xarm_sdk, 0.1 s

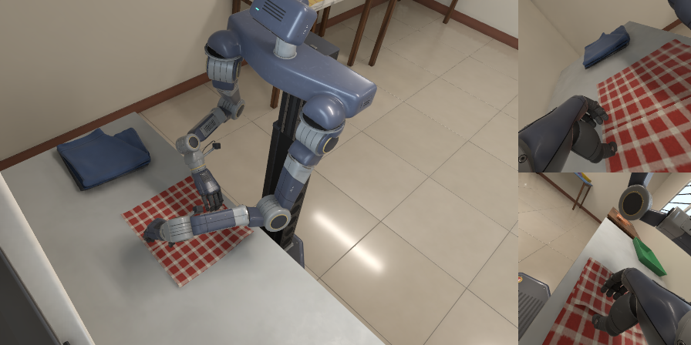R 256 -46 66, 1 14 -99, 10 98 14, 42, tips 15 18 125, 21 75 125, 4 75 125, -13 76 121, -28 78 109. L 488 -23 68, -5 -2 -100, -15 99 -1, 42, tips 15 -18 125, 21 -75 126, 4 -75 125, -13 -75 122, -27 -78 109. Base. Camera 873 679 1293, -51 -44 -74, -72 69 10
right.set_servo_cartesian([256.0, -45.9, 66.2, 171.8, -0.1, 174.0])
right.set_gripper_position(371)
right.move_thumb(15.3, 18.0, 124.5)
right.move_index(21.0, 75.0, 125.3)
right.move_middle(3.8, 74.9, 125.2)
right.move_ring(-12.6, 75.8, 121.5)
right.move_little(-27.9, 77.9, 109.3)
left.set_servo_cartesian([487.8, -22.8, 67.7, -179.5, -3.1, -171.6])
left.set_gripper_position(372)
left.move_thumb(15.1, -18.3, 124.8)
left.move_index(20.8, -75.3, 125.6)
left.move_middle(4.1, -75.2, 125.2)
left.move_ring(-12.8, -75.3, 121.6)
left.move_little(-27.4, -77.7, 109.3)
base.move(0.0, 0.0, 0.0)

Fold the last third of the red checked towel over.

right.set_servo_cartesian([255.9, -44.5, 66.1, 171.8, -0.1, 174.0])
right.set_gripper_position(372)
right.move_thumb(15.4, 18.3, 123.8)
right.move_index(21.0, 75.5, 125.9)
right.move_middle(4.4, 74.3, 125.5)
right.move_ring(-12.8, 75.2, 122.1)
right.move_little(-27.9, 78.1, 109.3)
left.set_servo_cartesian([487.7, -21.5, 67.6, -179.5, -3.1, -171.6])
left.set_gripper_position(368)
left.move_thumb(15.2, -18.4, 124.8)
left.move_index(20.8, -75.4, 125.6)
left.move_middle(4.2, -75.2, 125.2)
left.move_ring(-12.8, -75.4, 121.5)
left.move_little(-28.0, -77.3, 109.0)
base.move(0.0, -4.7, 0.0)
